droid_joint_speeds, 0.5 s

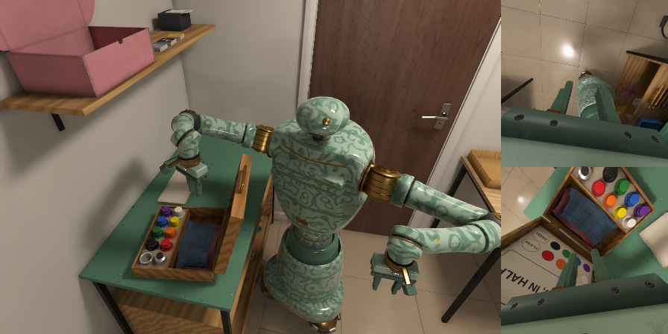R joints 129 52 -91 104 -119 134 8, 471 -266 1089, -1 -1 -100, -6 -100 1, 26. L joints 120 90 -99 136 137 -119 107, 344 369 947, 0 0 -100, 37 -93 0, 41. Torso joints 239. Base. Camera 944 355 1750, -63 -50 -60, -61 79 -2

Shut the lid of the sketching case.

[0.31, -0.17, -0.04, -0.10, 0.14, 0.20, -0.57, 0.79, 0.00, 0.00, 0.00, 0.00, 0.00, 0.00, 0.00, 0.62, 0.000, 0.000, 0.000, 0.000]
